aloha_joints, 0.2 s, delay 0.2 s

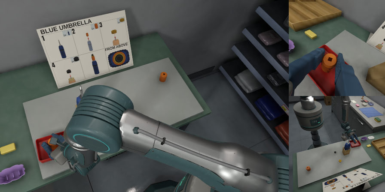R joints -30 73 102 -155 49 -3, 642 266 90, 80 10 -59, 13 -99 1, 33. Torso joints 398. Base. Camera 219 310 1015, 30 -43 -85, -69 -71 12
[-0.529, 1.268, 1.776, -2.707, 0.854, -0.061, 0.37, 0.398, 0.000, 0.000, 0.000]

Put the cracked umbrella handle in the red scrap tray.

[-0.528, 1.329, 1.729, -2.716, 0.868, -0.051, 0.26, 0.398, 0.000, 0.000, 0.000]
